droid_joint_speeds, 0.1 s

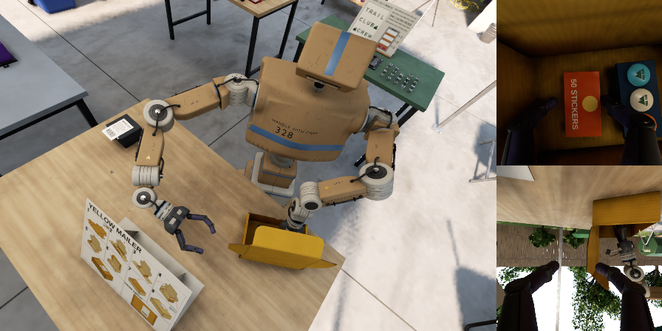R joints 87 55 -111 69 1 55 -16, 533 -264 183, 29 91 -31, -95 31 0, 56, tips 0 -40 146, 0 33 146. L joints 98 -9 -121 80 -58 -6 -93, 450 36 19, 31 -1 -95, -6 -100 0, 66, tips 0 41 146, 0 -41 147. Torso joints 475. Base. Camera 711 -207 952, -54 3 -84, -16 98 15

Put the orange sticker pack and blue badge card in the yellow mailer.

[0.00, 0.00, 0.00, 0.00, 0.00, 0.00, 0.00, 0.55, 0.000, -0.027, 0.005, 0.000, 0.067, 0.007, 0.00, 0.00, 0.00, 0.00, 0.00, 0.00, 0.00, 0.45, 0.000, 0.000, 0.000, 0.000, 0.000, 0.000, 0.000, 0.000, 0.000, 0.00]
